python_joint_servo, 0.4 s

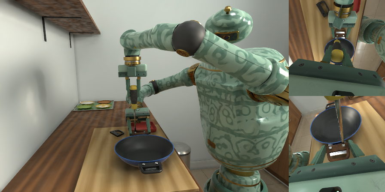R joints 74 54 -75 115 -89 49 -55, 468 -73 70, 5 82 -57, 100 -7 -1, 71. L joints 130 -1 -98 72 -95 109 -70, 493 -64 243, -2 -2 -100, -96 29 2, 29. Torso joints 223. Base. Camera 621 698 384, -22 -96 -19, -97 22 -1
right.servo_j([1.283, 0.938, -1.303, 2.012, -1.547, 0.860, -0.959])
right.gripper.move(0.071)
left.servo_j([2.272, -0.024, -1.718, 1.265, -1.663, 1.898, -1.218])
left.gripper.move(0.029)
torso.move(0.223)
base.move(0.000, 0.000, 0.000)

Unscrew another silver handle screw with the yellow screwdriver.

right.gripper.move(0.061)
left.servo_j([2.285, -0.042, -1.743, 1.244, -1.637, 1.882, -2.144])
left.gripper.move(0.000)
